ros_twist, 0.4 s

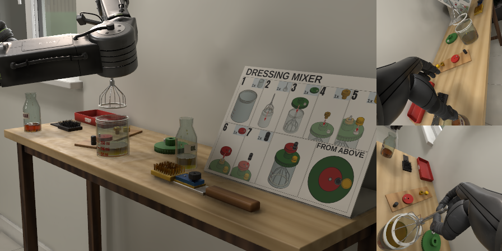R 542 -52 263, 6 5 -100, 65 76 7, 0, tips 15 29 90, 16 45 92, 5 38 53, -9 35 47, -18 35 43. L 447 320 212, 6 -7 -100, -71 70 -9, 77, tips 13 5 104, 18 -84 106, 3 -84 105, -11 -84 102, -23 -81 89. Base. Camera -256 -1255 394, 65 73 -21, 74 -67 1

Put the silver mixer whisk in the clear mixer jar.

right_twist: {linear: {x: -0.003, y: 0.000, z: -0.022}, angular: {x: 0.01, y: 0.01, z: 0.00}}
right_gripper: {position: 0.000}
right_thumb: {thumb_x: 0.000, thumb_y: 0.000, thumb_z: 0.000}
right_index: {index_x: 0.000, index_y: 0.000, index_z: 0.000}
right_middle: {middle_x: 0.000, middle_y: 0.000, middle_z: 0.000}
right_ring: {ring_x: 0.000, ring_y: 0.000, ring_z: 0.000}
right_little: {little_x: 0.000, little_y: 0.000, little_z: 0.000}
left_twist: {linear: {x: 0.000, y: 0.000, z: 0.000}, angular: {x: 0.00, y: 0.00, z: 0.00}}
left_gripper: {position: 0.077}
left_thumb: {thumb_x: 0.000, thumb_y: 0.000, thumb_z: 0.000}
left_index: {index_x: 0.000, index_y: 0.000, index_z: 0.000}
left_middle: {middle_x: 0.000, middle_y: 0.000, middle_z: 0.000}
left_ring: {ring_x: 0.000, ring_y: 0.000, ring_z: 0.000}
left_little: {little_x: 0.000, little_y: 0.000, little_z: 0.000}
cmd_vel: {linear: {x: 0.000, y: 0.000}, angular: {z: 0.000}}
